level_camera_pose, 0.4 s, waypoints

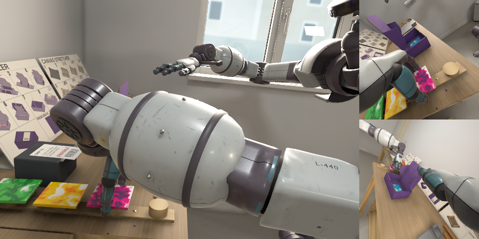R 5 190 1070, -27 91 -31, -59 -41 -69, 35, tips 73 128 92, 38 178 119, 6 190 125. L -118 344 528, 0 100 0, -1 0 -100, 82, tips 21 -4 154, 30 -106 155, 6 -107 154. Base. Camera 1227, 3 28 96, 99 -10 0
R501548517473591469441459431035t500500500i500500500m500500500 L470586382500600500499500400082t500500500i500500500m500500500 B500500500

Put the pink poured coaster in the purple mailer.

R501548518 L471580382500600500499500400067t501470499i499520498m500511498
